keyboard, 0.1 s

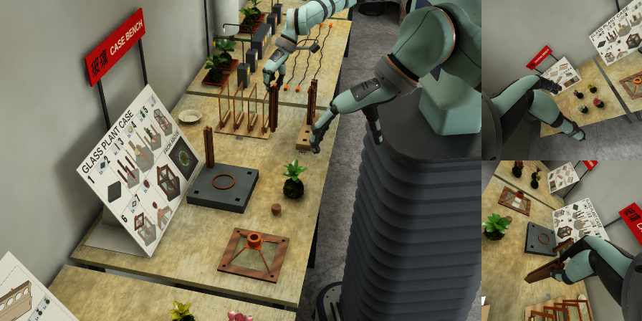R 79 763 1337, 1 100 0, -81 0 -59, 7, tips 14 26 104, 13 53 105, 6 38 53. L 155 470 655, 0 100 0, 100 0 8, 81, tips 13 10 103, 18 -89 104, 3 -89 105. Base. Camera 1007, -1 61 79, 100 2 0

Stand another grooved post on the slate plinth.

R> a6 f1 s6 e4 x7
